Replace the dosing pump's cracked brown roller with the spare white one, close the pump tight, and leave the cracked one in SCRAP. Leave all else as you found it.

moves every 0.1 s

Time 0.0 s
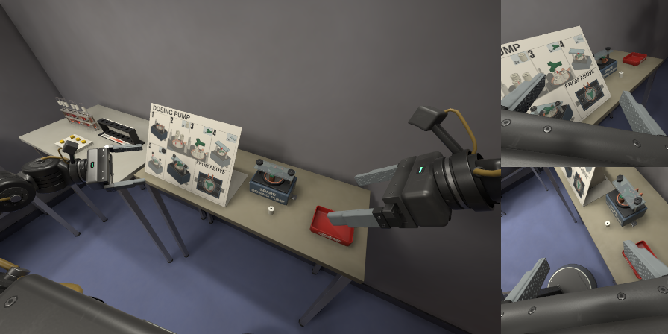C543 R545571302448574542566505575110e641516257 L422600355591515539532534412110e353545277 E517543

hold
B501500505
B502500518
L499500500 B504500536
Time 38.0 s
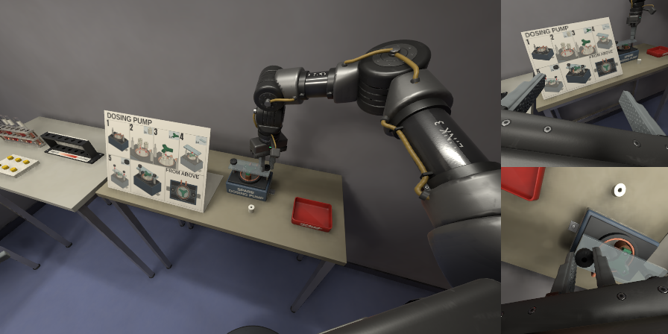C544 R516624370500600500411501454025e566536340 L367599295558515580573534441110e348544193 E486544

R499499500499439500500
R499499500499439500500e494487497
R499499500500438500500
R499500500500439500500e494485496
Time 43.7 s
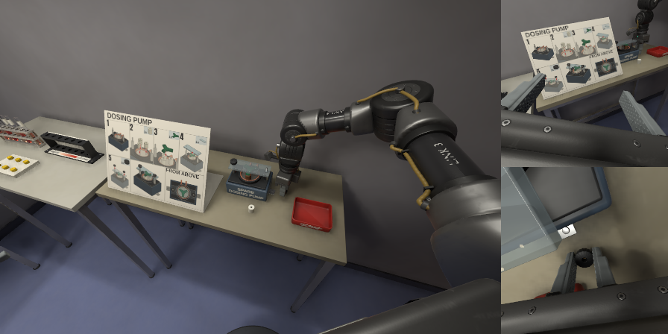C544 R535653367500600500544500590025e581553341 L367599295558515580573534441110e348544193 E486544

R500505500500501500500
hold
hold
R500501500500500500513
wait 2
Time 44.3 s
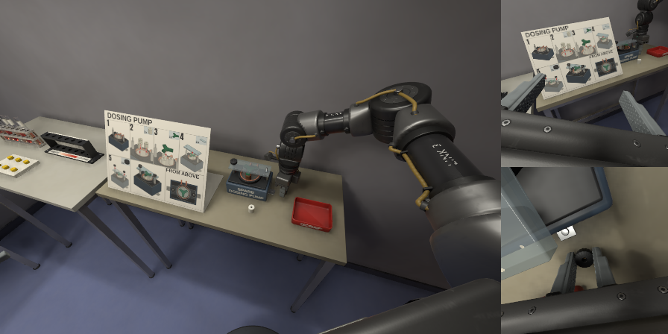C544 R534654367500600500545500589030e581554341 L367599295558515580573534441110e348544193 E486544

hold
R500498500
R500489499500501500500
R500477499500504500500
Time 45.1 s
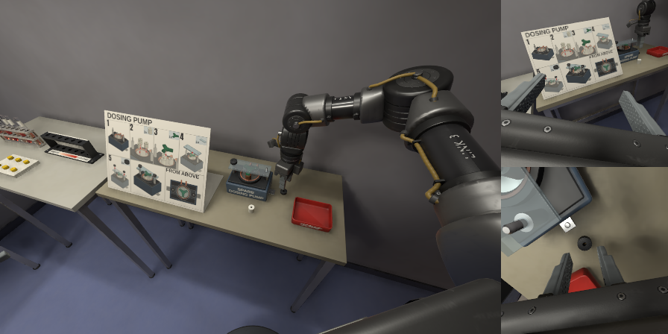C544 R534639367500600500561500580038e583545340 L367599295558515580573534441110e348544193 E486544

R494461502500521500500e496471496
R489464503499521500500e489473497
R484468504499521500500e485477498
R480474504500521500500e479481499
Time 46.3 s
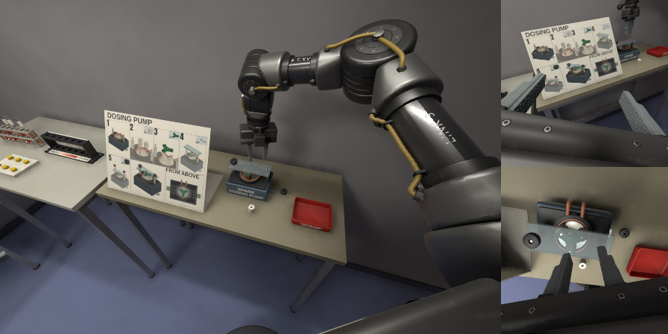C544 R506615374500600499600500508038e553529338 L367599295558515580573534441110e348544193 E486544

R460494511501521500500e450501491
R462495510501520500500
R467497508501519500500
R475502506500518500500
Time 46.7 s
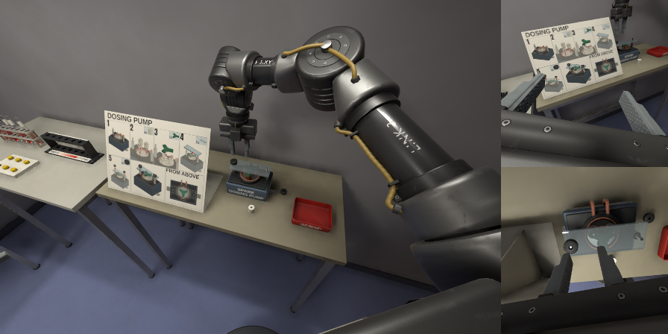C544 R491613377500600500598500481038e535532334 L367599295558515580573534441110e348544193 E486544

R485511504500516500500
R491517503500516500500
R496513502500526500500e494512500
R498505501500539500500e499504500
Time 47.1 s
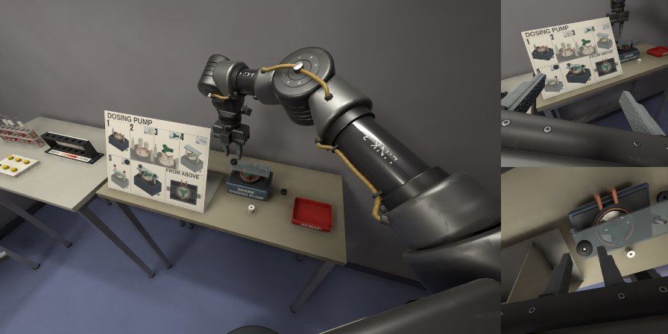C544 R486618378500600499590500456038e527538332 L367599295558515580573534441110e348544193 E486544

R500500500501548500500e500499500
R500500500501550500500e500500500
R500500500500551500500e501500500
R501500500500550500500e501499500
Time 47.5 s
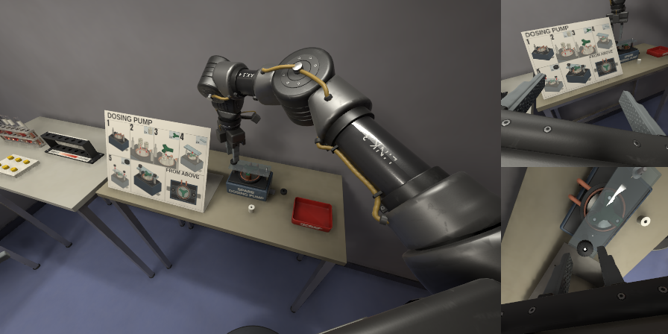C544 R486618379500600500552500414038e527538333 L367599295558515580573534441110e348544193 E486544

R501500500500550500500e500499500
R501499500500547500500
R500499500500532500500
R500500500500514500500
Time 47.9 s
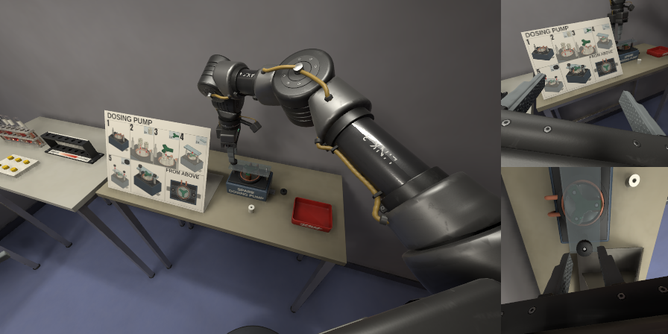C544 R486618379500600500487500401038e527538333 L367599295558515580573534441110e348544193 E486544

Re501498500
hold
hold
hold
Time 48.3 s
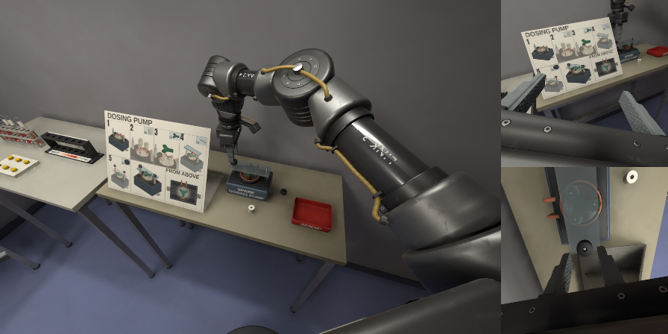C544 R486618379500600500484500401038e527538333 L367599295558515580573534441110e348545193 E486544

hold
R500508500
R500515499
R501519499
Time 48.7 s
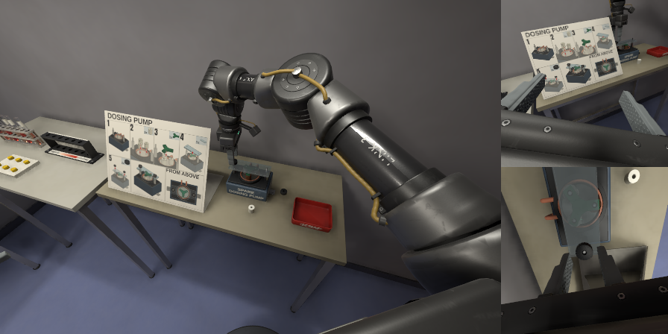C544 R486622378500600500484500401038e527540333 L367599295558515580573534441110e348545193 E486544

R501516500
R501510500
R500504500
hold
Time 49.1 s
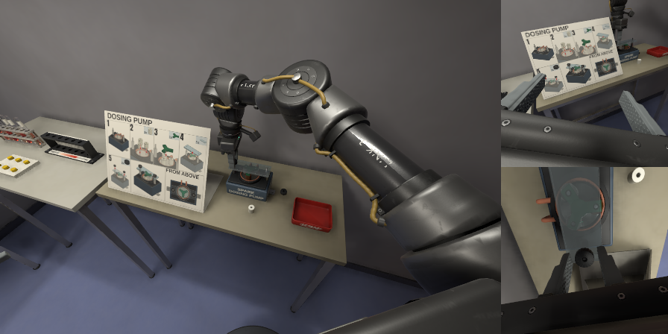C544 R486625378500600500484500401038e528543333 L367599295558515580573534441110e348545193 E486544

R500499500500500500475
hold
hold
hold
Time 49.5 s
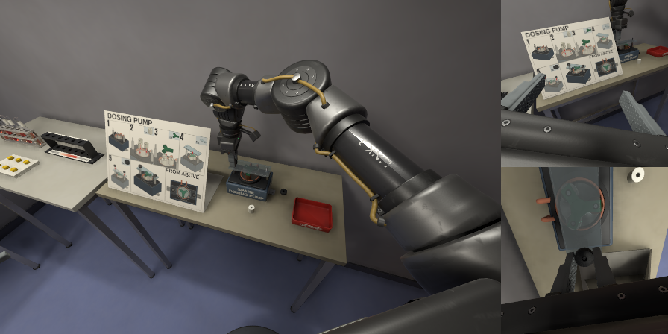C544 R486625378500600500484500401025e527543333 L367599295558515580573534441110e348545193 E486544

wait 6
R501500500
hold
hold
R501500500500479500500
R501500500500458500500
R501500500500445500500
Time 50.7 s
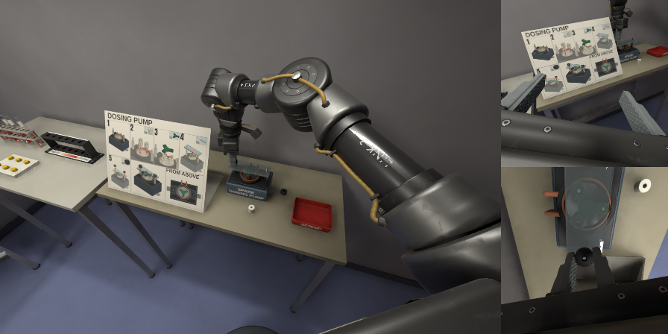C544 R487625379500600500509500400024e528541333 L367599295558515580573534441110e348545193 E486544

R501500500500444500500
R501500500500444500500e501494499
R501500500500443500500e501499500
R501500500500443500500
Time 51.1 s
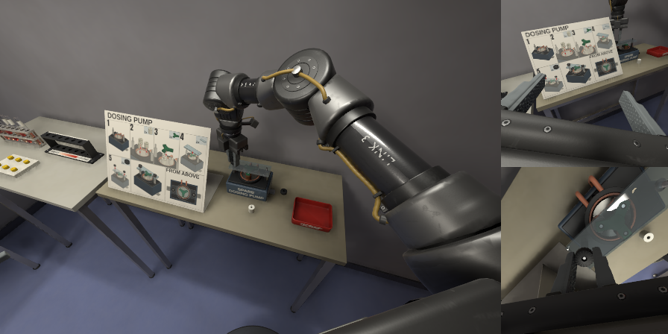C544 R487625378500600500575500433024e528538333 L367599295558515580573534441110e348544193 E486544

R501500500500443500500e499500500
R501500501500444500500
R501500501500444500500e498502500
R500500501500444500500e499501500
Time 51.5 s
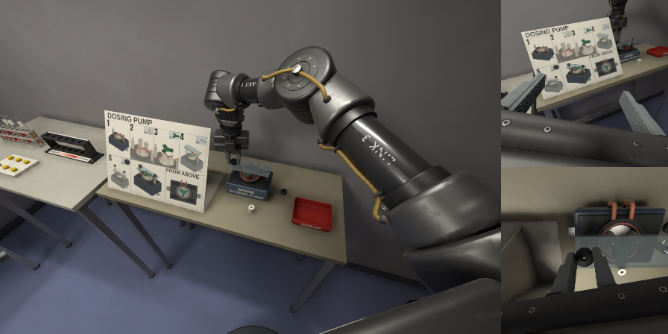C544 R487625378500600500600500503024e528538333 L367599295558515580573534441110e348544193 E486544

R500500501500443500500e499502500
R500500501500443500500e499502500
R500500501500443500500e499502500
R500500501500443500500e500500500
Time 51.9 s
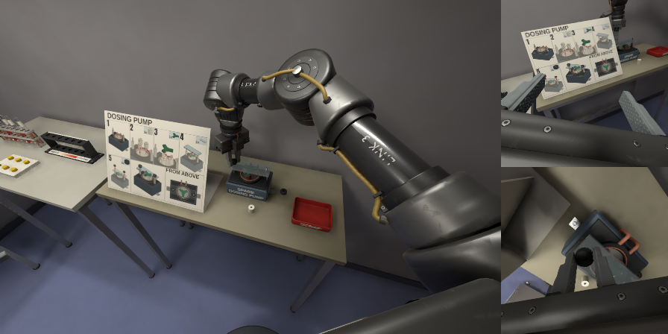C544 R487625378500600500577500563024e528538333 L367599295558515580573534441110e348544193 E486544

R500500500500447500500e498498499
R500500500500464500500
hold
hold
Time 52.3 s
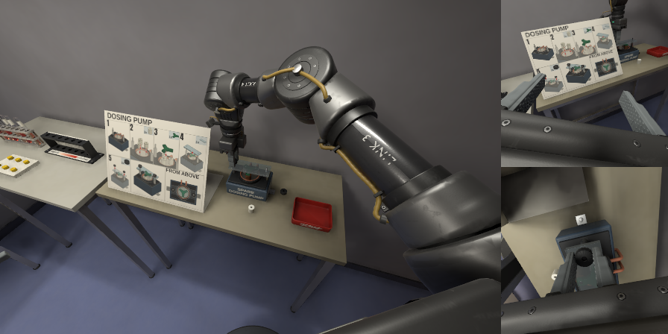C544 R487625378500600500528500596024e529537333 L367599295558515580573534441110e348544193 E486544

hold
hold
hold
R499500500
hold
hold
R499500500500500500510
R499500500500500500508
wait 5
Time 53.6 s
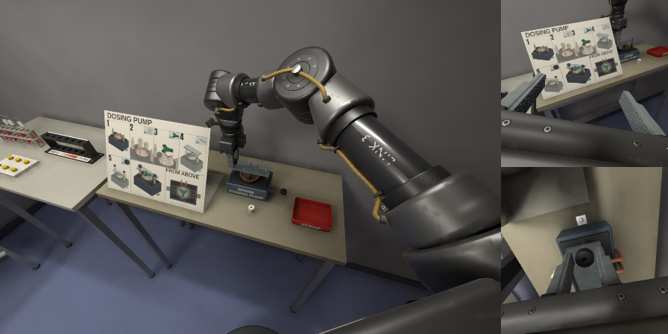C544 R486625378500600500528500596032e528538333 L367599295558515580573534441110e348544193 E486544

hold
R500500500500504500500
R500500500500523500500
R500500500500544500500
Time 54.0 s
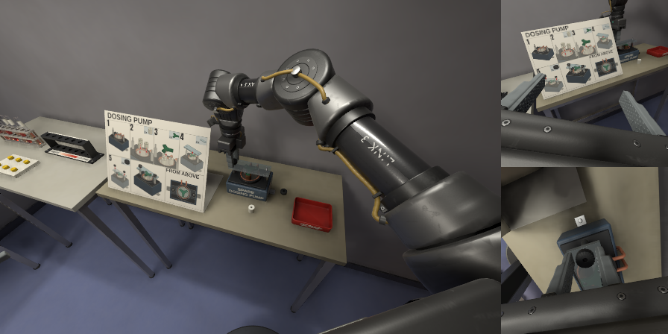C544 R486625378500600500538500593032e528538333 L367599295558515580573534441110e348544193 E486544

R500500500500558500500
R501500500500562500500
R501500499500563500500e500506501
R501500500500563500500e499502500
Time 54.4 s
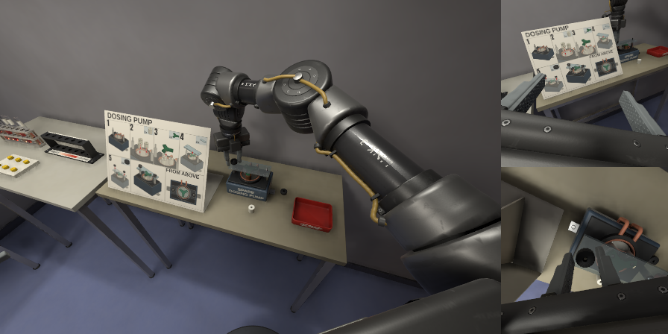C544 R486625378500600500593500538032e528543334 L367599295558515580573534441110e348544193 E486544

R500500500500562500500e498499499
R500500500500562500500e500500500
R500500499500562500500e501498500
R500499500500562500500
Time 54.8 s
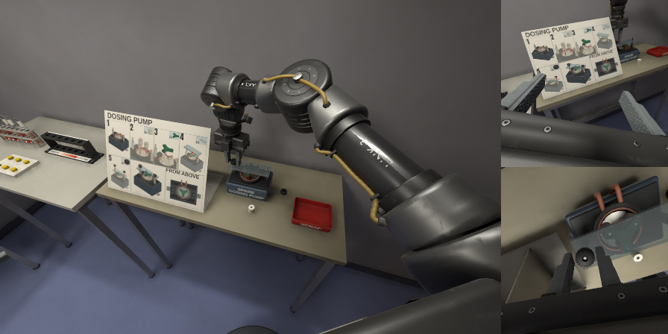C544 R486625378500600500585500448032e528542334 L367599295558515580573534441110e348544193 E486544

R501499500500562500500e500500500
R501500500500562500500e500500500
R501500500500562500500e501497500
R500500499500562500500
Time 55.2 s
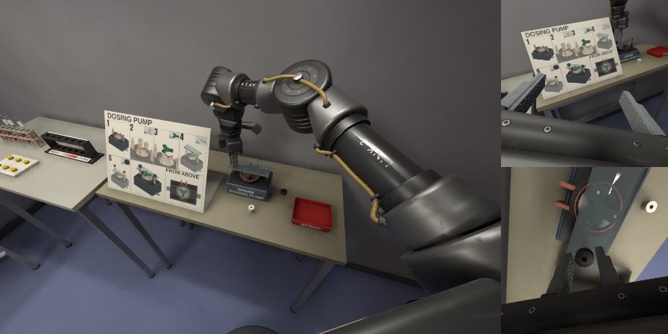C544 R486625378500600500529500404032e528543334 L367599295558515580573534441110e348544193 E486544

R500500500500562500500e500500500
R500500500500562500500e500499500
R501500500500563500500e501498500
R500500499500563500500e500500500
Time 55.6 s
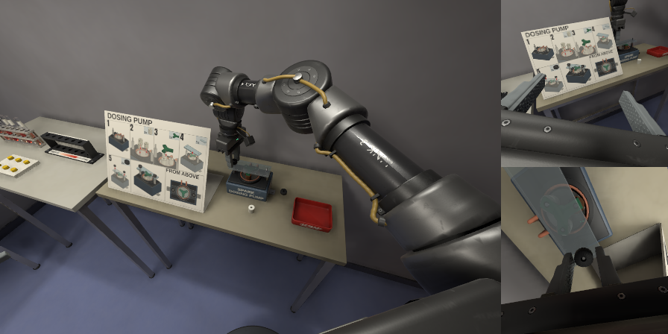C544 R486625378500600500440500420032e528543334 L367599295558515580573534441110e348544193 E486544

R501500500500563500500e500500500
R500499500500562500500
R500500500500563500500e498506500
R500501500500559500500
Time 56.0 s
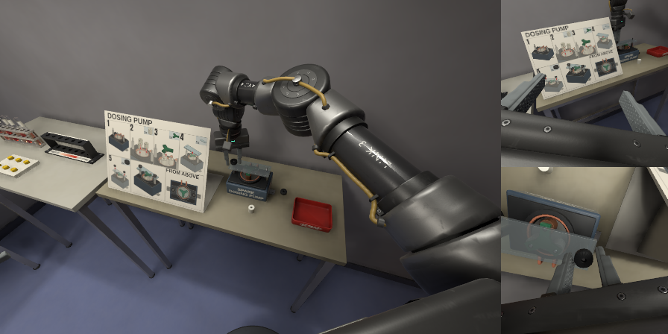C544 R486625378500600500400500490032e527544334 L367599295558515580573534441110e348544193 E486544

R500500500500539500500
R500500499500517500500
hold
R501500500500500500480
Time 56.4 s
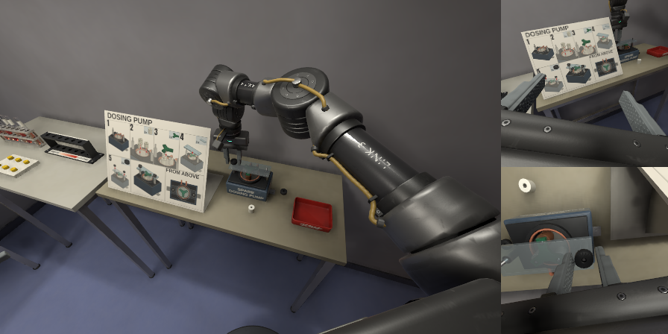C544 R486625378500600500401500515032e527545334 L367599295558515580573534441110e348544193 E486544

hold
hold
hold
R500500500500496501500
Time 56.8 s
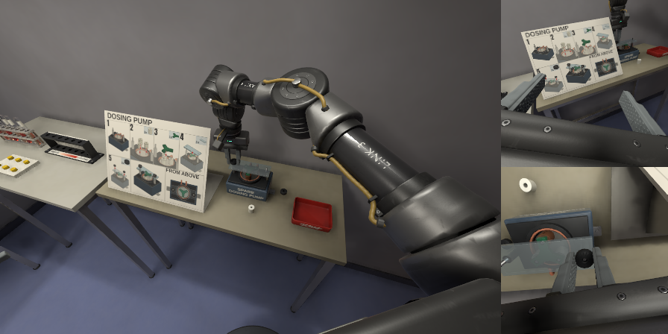C544 R487625378500600500401500515024e527545334 L367599295558515580573534441110e348544193 E486544

R499500500500477501500
R499499500500455500500
R499499500500441500500
R499499500500437500500
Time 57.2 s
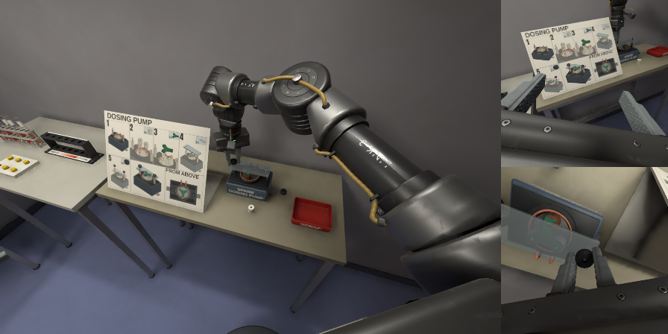C544 R486625378500600500409500458024e527543334 L367599295558515580573534441110e348544193 E486544

R499499500500437500500e504485499
R499499500500437500500
R498500500500437500500e499491498
R498500500500438500500e500496499
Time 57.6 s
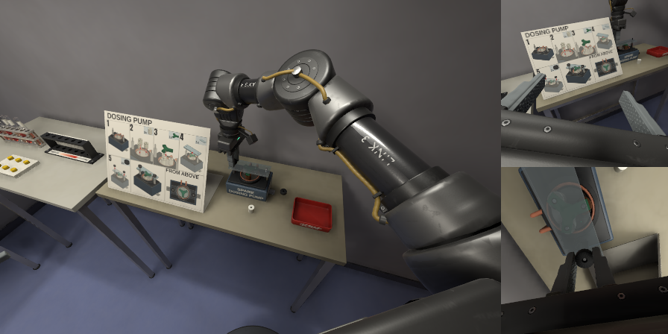C544 R487625378500600500470500404024e528539333 L367599295558515580573534441110e348545193 E486544

R498500500500438500500e498499499
R498499500500437500500e498499499
R499499499500437500500e499501500
R499499499500438500500e499500500
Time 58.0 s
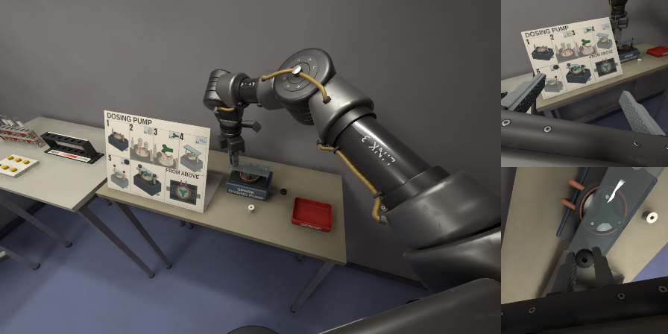C544 R487625378500600500551500414024e528538333 L367599295558515580573534441110e348544193 E486544

R499499499500438500500e499501500
R499500499500438500500e499501500
R499500499499438500500e498500499
R499500499499438500500e499498499
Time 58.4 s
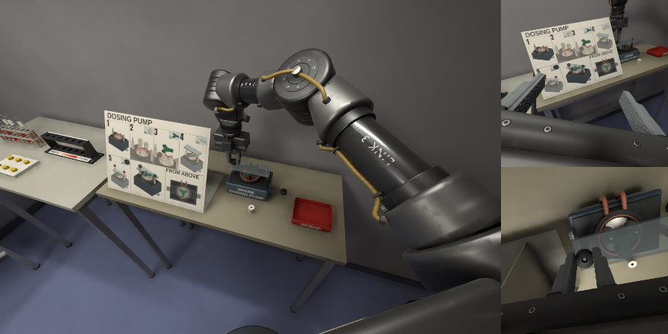C544 R487625379500600500598500480024e528538333 L367599295558515580573534441110e348544193 E486544

R499500499500438500500e500500500
R499500498500438500500e499501500
R499500498500437500500e499501500
R500500499500437500500e499501500
